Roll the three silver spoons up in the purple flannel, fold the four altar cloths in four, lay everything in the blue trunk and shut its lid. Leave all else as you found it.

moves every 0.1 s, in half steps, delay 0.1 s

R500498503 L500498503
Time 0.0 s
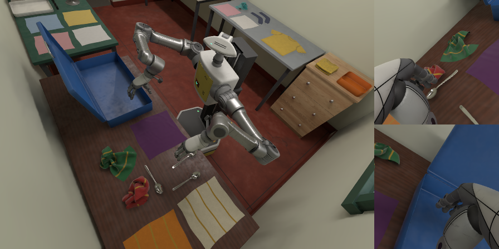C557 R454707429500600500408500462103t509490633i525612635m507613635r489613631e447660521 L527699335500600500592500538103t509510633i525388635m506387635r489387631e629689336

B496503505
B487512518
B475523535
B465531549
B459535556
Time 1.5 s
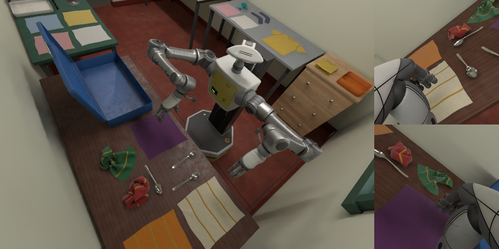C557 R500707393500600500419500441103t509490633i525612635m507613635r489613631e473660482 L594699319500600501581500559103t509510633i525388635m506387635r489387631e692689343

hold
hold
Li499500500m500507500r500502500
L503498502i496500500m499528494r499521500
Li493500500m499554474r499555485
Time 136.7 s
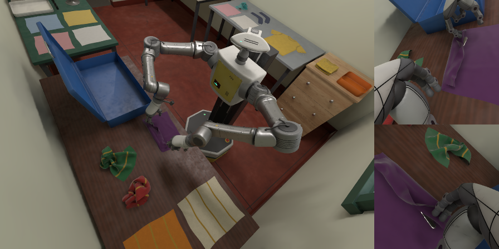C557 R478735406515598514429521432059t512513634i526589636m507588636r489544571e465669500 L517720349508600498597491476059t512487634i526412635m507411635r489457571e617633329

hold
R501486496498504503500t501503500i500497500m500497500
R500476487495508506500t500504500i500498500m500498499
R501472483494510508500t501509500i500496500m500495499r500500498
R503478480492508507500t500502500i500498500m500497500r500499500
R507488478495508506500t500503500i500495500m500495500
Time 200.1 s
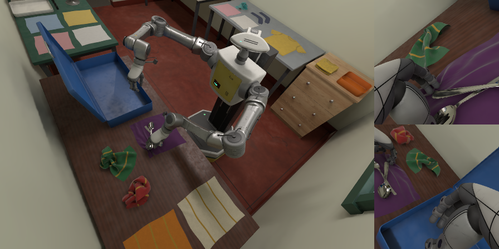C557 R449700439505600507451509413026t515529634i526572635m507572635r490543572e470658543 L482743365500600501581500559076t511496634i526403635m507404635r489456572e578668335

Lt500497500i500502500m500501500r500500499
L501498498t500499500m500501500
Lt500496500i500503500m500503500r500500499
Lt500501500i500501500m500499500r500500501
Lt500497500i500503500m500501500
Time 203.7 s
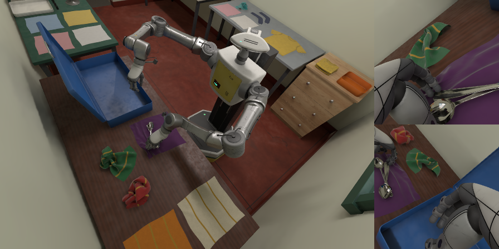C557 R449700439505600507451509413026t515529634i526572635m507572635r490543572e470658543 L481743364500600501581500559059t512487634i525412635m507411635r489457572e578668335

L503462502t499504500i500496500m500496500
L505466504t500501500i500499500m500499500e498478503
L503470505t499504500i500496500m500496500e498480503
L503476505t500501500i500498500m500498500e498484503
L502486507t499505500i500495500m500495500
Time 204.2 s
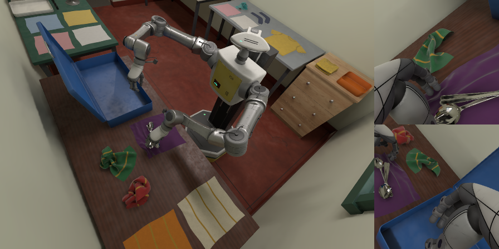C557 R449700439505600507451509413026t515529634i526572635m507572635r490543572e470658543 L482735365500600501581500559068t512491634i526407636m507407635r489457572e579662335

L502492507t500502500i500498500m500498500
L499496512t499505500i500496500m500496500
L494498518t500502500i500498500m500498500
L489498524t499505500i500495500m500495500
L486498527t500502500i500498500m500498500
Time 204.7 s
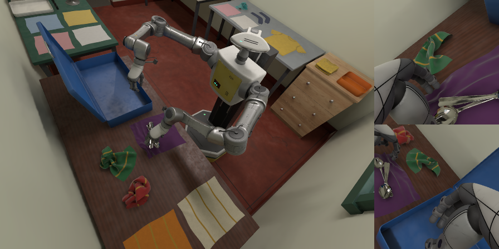C557 R449700439505600507451509413026t515529634i526572635m507572635r490543572e470658543 L481734368500600501581500559077t511496634i526402636m507402635r489457572e576662337

L484498533t499505500i500495500m500495500
L480500538t500502500i500498500m500497500
L477498543t499505500i500495500m500495500e463504527
L474498546t500502500i500497500m500497500e458500533
L472498552t499505500i500495500m500495500
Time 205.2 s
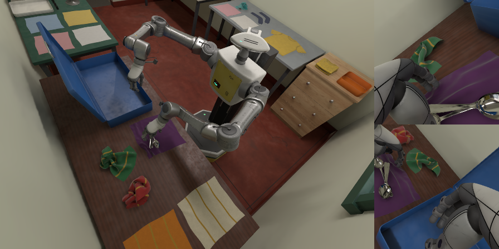C557 R449701439505600507451509413026t515529634i526572635m507572635r490543572e470658543 L475734378500600501581500559090t510502634i526396636m507396635r489457572e567663343

L469498555t500502500i500498500m500497500
L468498556t499505499i500495500m500495500
L469498555t499505499i500495499m500495500
L482498536
L494498513
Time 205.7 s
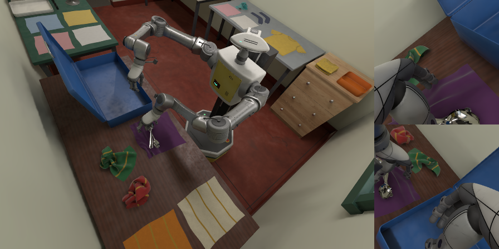C557 R449700440505600507451509413026t515529634i526572635m507572635r490543572e470658543 L466734392500600501581500559103t509509633i526389635m507389635r489457572e557664353

Lm500499500
hold
hold
L502506501e498500503
L500516503
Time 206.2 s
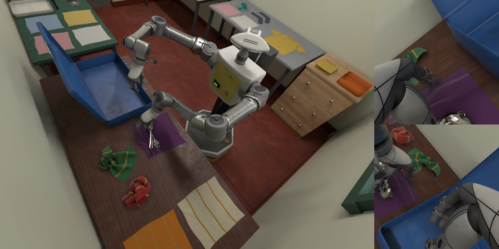C557 R449700439505600507451509413026t515529634i526572635m507572635r490543572e470658543 L466734392500600501581500559103t509510633i526388635m507388635r489457572e557664353

L500520503
L500522503
L503522502
L502520504
L502520504
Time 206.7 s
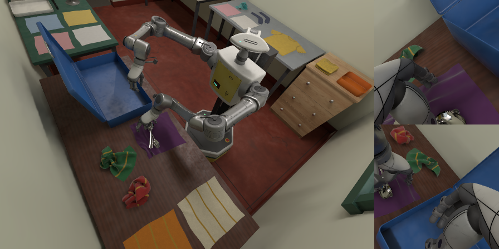C557 R449700439505600507451509413026t515529634i526572635m507572635r490543572e470658543 L466740393500600501581500559103t509510633i526388635m507388635r489457572e556668354

L500518503
L502512501
hold
hold
hold
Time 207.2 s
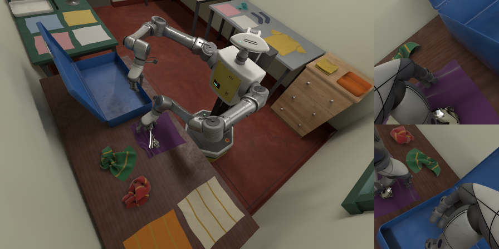C557 R449700439505600507451509413026t515529634i526572635m507572635r490543572e470658543 L465743394500600500581500559103t509510633i526388635m507388635r489457572e555670354

hold
Lt500498501i500502501m500502500
L501498498t501496501i500504501
L500498497t500498501i500503501m499500500
Lt500495502i500503501m500501501r500500498
L501498498t500502500i500501500m500502500r501500500
L501498498t500499500i500503500m500504500r500500501
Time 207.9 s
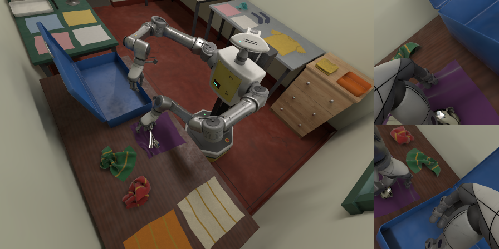C557 R449700439505600507451509413026t515529634i526572635m507572635r490543572e470658543 L465744393500600501581500559099t509506634i526391636m507389636r489457571e555670354

L500498497i500502499m500504499r500500501
Lt501496500i500503499m500505500
L501498498i500503500m500505500
L500498497t501497500i500505500m500505500
Lt501497500m500504500
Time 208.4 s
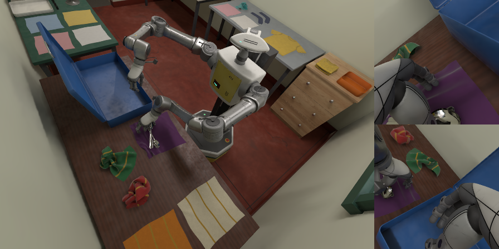C557 R449700439505600507451509413026t515529634i526572635m507572635r490543572e470658543 L464744393500600501581500559090t510503634i526397636m507396635r489457572e555670354

Lt501496500i500504500m500504500
L501498498m500503500
L500498497t501497500i500503500m500504500
L500498497t501496500i500503500
L500498497i500504500m500504500
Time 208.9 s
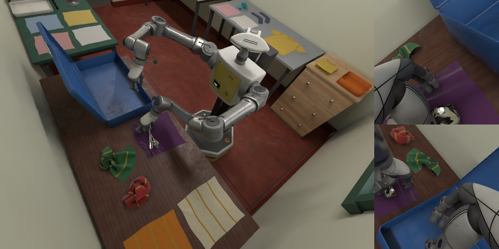C557 R449700439505600507451509413026t515529634i526572635m507572635r490543572e470658543 L464744393500600500581500559079t511498634i526402636m507402635r489457572e555671355

Lt501496500i500503500
L500496497t501496500i500504500m500504500
Lt501496500
L500498497t501496500i500504500m500504500
Lt501496500
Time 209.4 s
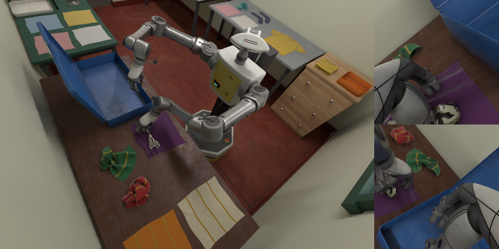C557 R449700439505600507451509413026t515529634i526572635m507572635r490543572e470658543 L463743392500600501581500559069t512493634i525408636m507407635r489457572e555671355

L501498498t500498500i500501500m500501500
L501498498t500494500i500503500m500503500r500500497
L500498497t500495500
Lt500495500i500503500m500504500r500500497
L501498498t500496500i500503500m500503500r500500497
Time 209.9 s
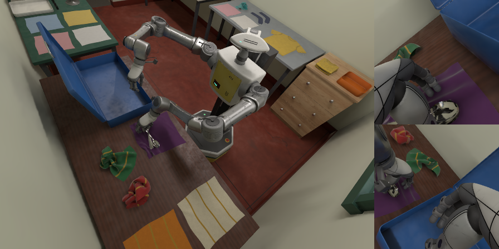C557 R449700439505600507451509413026t515529634i526572635m507572635r490543572e470658543 L462744391500600500581500559058t513486634i525412636m506412635r489457569e555671355

L501498498t500495500i500504500m500504500r500500497
L500498497t500495500i500504500r500500497
Lt500495500i500504500m500504500r500499498
Lt500496499i500504499m500504499r500499498
Lt500501500i500499500m501500500r500500506
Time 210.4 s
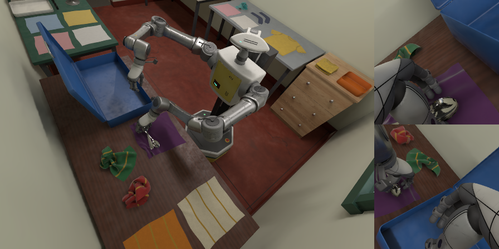C557 R449700439505600507451509413026t515529634i526572635m507572635r490543572e470658543 L462744391500600501581500559047t513480634i525418636m506417635r489456565e555671355

Li500498500m500498500
Lt499503500
Lt499505500i500496500m500495500r500500502
Li500496500
hold
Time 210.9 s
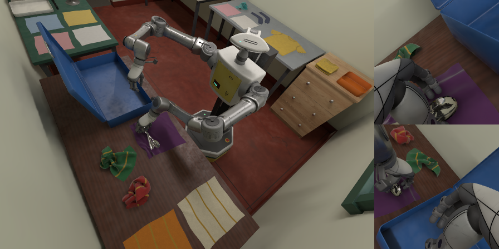C557 R449700439505600507451509413026t515529634i526572635m507572635r490543572e470658543 L462744391500600500581500559053t513484634i525415635m507414635r489456571e555671355

hold
hold
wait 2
L503484500
L506472499t500501500i500499500e501482498
L506466499e500476500
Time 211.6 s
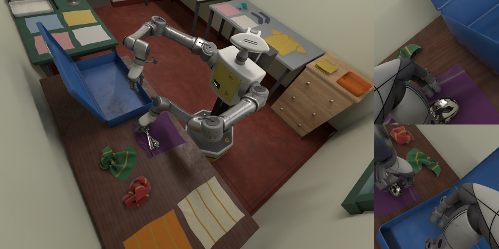C557 R449700439505600507451509413026t515529634i526572635m507572635r490543572e470658543 L462741391500600501581500559057t513486634i525412635m507412635r489456571e555669355

Re498504496 L507470498m500499500
L505472497
L505474494
L506470492500502500500
L510474490500504500500e509482492
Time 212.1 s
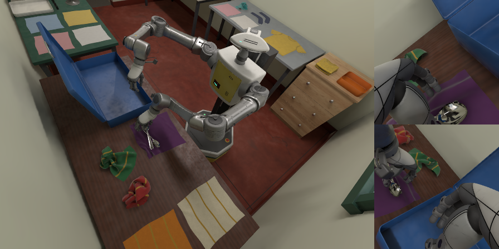C557 R449700439505600507451509413026t515529634i526572635m507572635r490543572e470658543 L463734390500600500581500559058t513486634i526412635m507411635r489456571e557665353

L515476481500508500500e518478484
L521478470500512500500
L527480460500516500500
L530480452500520500500
L533480445500524500500
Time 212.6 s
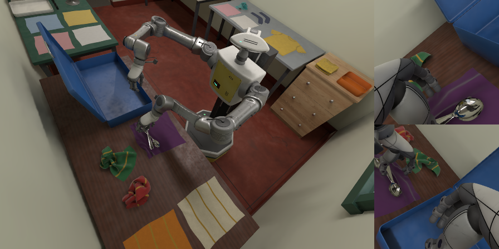C557 R449700439505600507451509413026t515529634i526572635m507572635r490543572e470658543 L468729382500600500588500548058t513486634i526412635m507411635r489456571e565660345

L538480438500526500500
L542484434500528500500e567486454
L542486434500528500500e565484460
L527490455500520500500
hold
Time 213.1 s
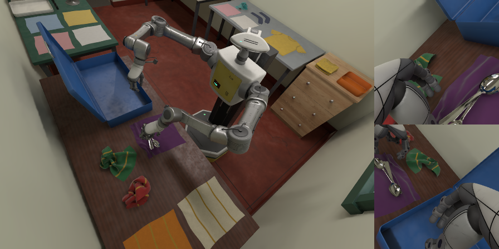C557 R449700439505600507451509413026t515529634i526572635m507572635r490543572e470658543 L477725366500600500596500527058t513486634i525412635m507411635r489456571e581656334

hold
hold
L502498494500510500500m500501500
L504500485500522500500t500499500i500501500
L505502481500528500500
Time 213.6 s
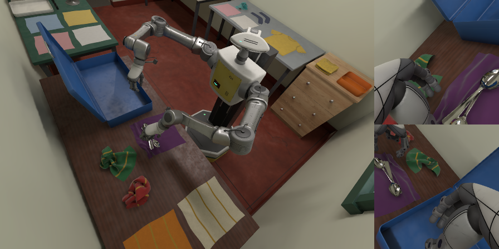C557 R449700440505600507451509413026t515529634i526572635m507572635r490543572e470658543 L477725365500600500598500519058t513486634i525412635m507412635r489456571e583656334

L504502482502530501500i500502500m500501500
L501500483502530501500t500496500m500502500
L501500483500530500500t500494500i500502500m500502500r500500497
L502500484499530502500t500499500i500501500m500501500r500501500
L504502482499528502500t500496500i500503500m500503500r500500499
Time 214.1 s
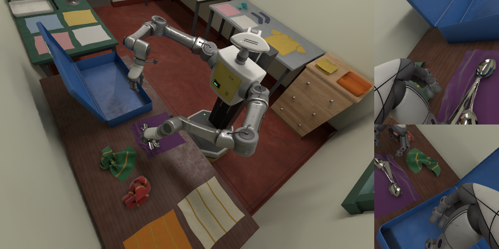C557 R449700439505600507451509413026t515529634i526572635m507572635r490543572e470658543 L477726361500600500600500491051t513482634i525414635m507414635r489457570e585655332

L504502482500528500500t500502500i500501500m500501500r500500502e498492503
L504502482500530500500t500501500i500501500m500501500
L504502482500530500500r500500501
L504502482500528500500t500499500
L502502484500528500500t500499500i500501500m500501500
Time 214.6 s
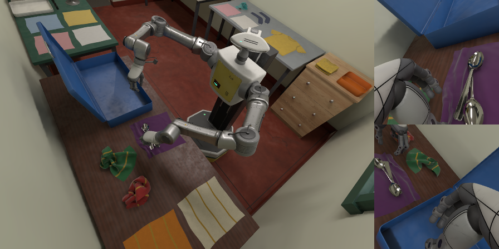C557 R449700439505600507451509413026t515529634i526572635m507572635r490543572e470658543 L477727356500600500594500466051t513483634i525416635m507415635r489457571e586656332

L502502484500530500500
L502502484500530500500t500496500i500502500m500502500r500500499
L504500482500530500500t500499500i500501500m500501500r499500500
L504502482500530500500t500497500i500502500m500501500r500500499
L504502482500530500500t500495500i500503500m500503500r500500498
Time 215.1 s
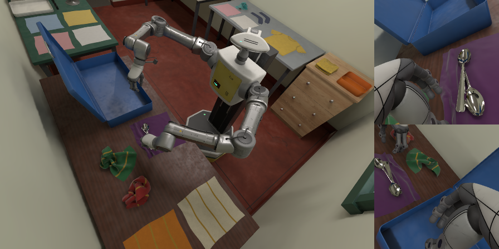C557 R449700439505600507451509413026t515529634i526572635m507572635r490543572e470658543 L477728352499600501582501442046t514480634i525418635m507417635r489457571e583663332

L502502484498528499500t500499500i500501500m500501500r501500500
L501500483500528500500i500501500m500501500r500500501
L502502484500530500500
L504502482500528500500e465514521
L503502490500518500500e474506517
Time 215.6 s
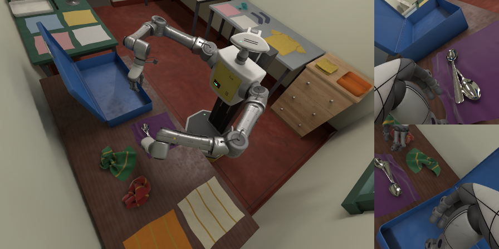C557 R449700439505600507451509413026t515529634i526572635m507572635r490543572e470658543 L477729347500600501564501423043t514479634i525420635m507419635r489457571e577669335

Le484502510
hold
hold
hold
R505498497498502499500
R512498491495504496500
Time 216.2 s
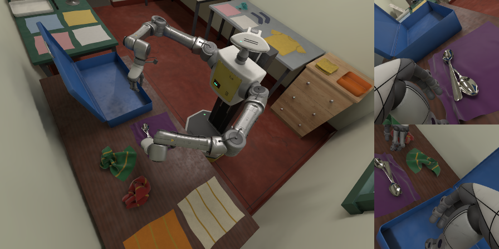C557 R449700439505600507451509413026t515529634i526572635m507572635r490543572e470658543 L477729347500600501561501421043t514479634i525420635m507419635r489457571e576669336

R522496485490506490500
R534494476486508482500
R544492466481512475500e496506492
R553488458478516470500e496506492
R563482453474520462500e496508492
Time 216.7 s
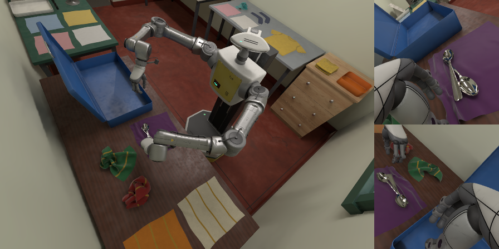C557 R457699433520598495445506416026t515529634i526572635m507572635r490543572e470659542 L477729347500600501561501421043t514479634i525420635m507419635r489457571e576669336

R571476449472522452500e495516491
R578468447469526442500e496512492
R582460445469530432500e495518493
R579448445471534424500e495518493
R575438447473536415500e495520491
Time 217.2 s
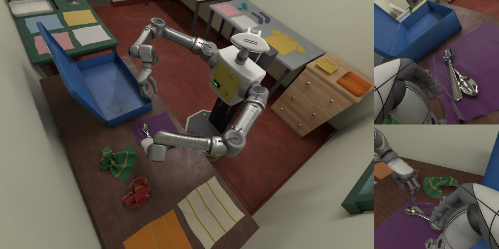C557 R478690417558573463432517428026t515529634i526572635m507572635r490543572e469661541 L477729347500600501561501421043t514479634i525420635m507419635r489457571e576669336

R568432449476538405500e495520491
R556426452479540394500e494522488
R538426458483542385500e495526491
R521428463488542376500e495528491
R502436468493542370500
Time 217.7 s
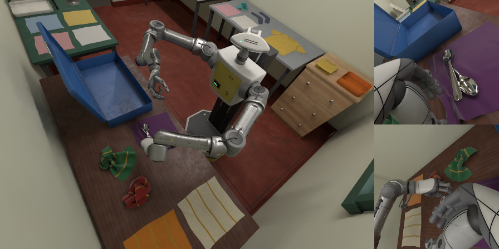C557 R492669404571498430448565445026t515529634i526572635m507572635r490543572e468665539 L477729347500600501561501421043t514479634i525420635m507419635r489457571e576669336

R483452474498542364500
R465470477501542356500
R441478481502544352500
R419476487500546365500
R405478494501546386500e497502490
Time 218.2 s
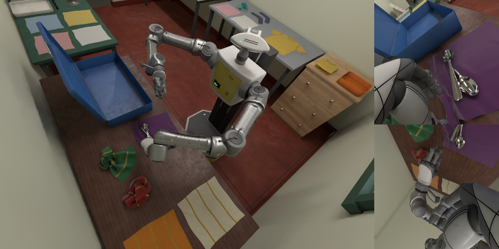C557 R479657397496449414532581450026t515529634i526572635m507572635r490543572e468669538 L477729347500600501561501421043t514479634i525420635m507419635r489457571e576669336

R403492500502544400500e498494493
R407518508509544405500e499492492
R419540512512544407500e498490493
R437558519516542411500e498490493 L502494501
R456576527521540415500e499492489
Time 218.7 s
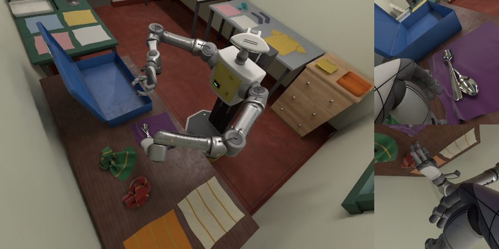C557 R453663398432489428564538433026t515529634i526572635m507572635r490543572e467666537 L477729347500600501561501421043t514479634i525420635m507419635r489457571e576669336

R476584534526538416500e499492492
R487578539526538419500e499484494
R495562542522538420500e501480496
R502542542518538422500e502472497
R512532543518538425500e501478498
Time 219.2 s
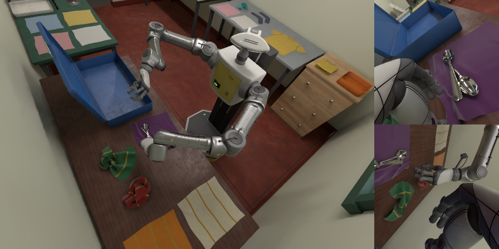C557 R447685409429556458555507417026t515529634i526572635m507572635r490543572e468662537 L477729347500600501561501421043t514479634i525420635m507419635r489457571e576669336

R523524541517534430500e502476497
R533520539517530437500
R536514536516526444500
R538508533515524448500
R541504529514520453500
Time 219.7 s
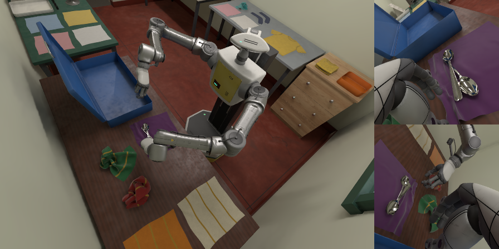C557 R455693420465592485529495405026t515529634i526572635m507572635r490543572e469657538 L477729347500600501561501421043t514479634i525420635m507419635r489457571e576669336

R541500525514516460500
R537496521513514467500
R530494516511512473500
R526494513509508479500
R518496509507504485500
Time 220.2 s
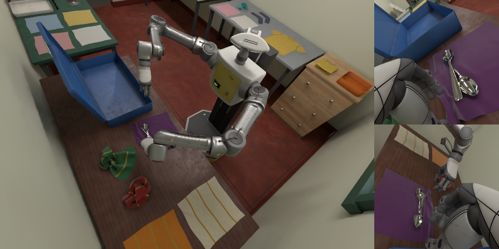C557 R465693426495600498515499401026t515529634i526572635m507572635r490543572e470655539 L477729347500600501561501421043t514479634i525420635m507419635r489457571e576669336

R511498506502502491500
R506498502
hold
hold
hold
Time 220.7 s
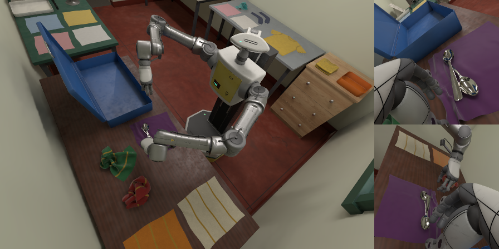C557 R467693427500600500514500401026t515529634i526572635m507572635r490543572e470654539 L477729347500600501561501421043t514479634i525420635m507419635r489457571e576669336

hold
hold
R503498500
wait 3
R497510475500494500500t500498500i500502500m500502500 L502498501
R490522451500486500500 L500498503
R484530439502482501500t500497500i500503500m500503500 L499502502
R483530441500482500500i500501500 L498502503
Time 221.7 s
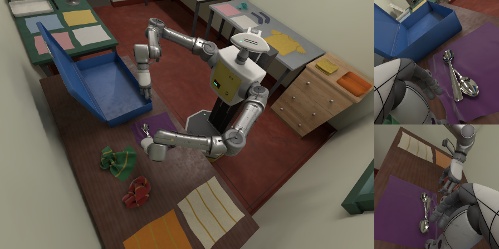C557 R465697419500600500521500402030t515528634i526574635m507574635r490543572e467658530 L477729347500600501561501421043t514479634i525420635m507419635r489457571e576669336

R484528446499482502500t499497500i500503500m500503500 L499500504
R483530451499484502500t500498500i500501500m500501500e489522433 L498500506
R479532453499484502500t499496500i500504500m500504500e492522435
R477534454499484502500t500499500i500501500m500501500 L499502504
R473536456499484502500t500497500i500503500m500503500 L498504506
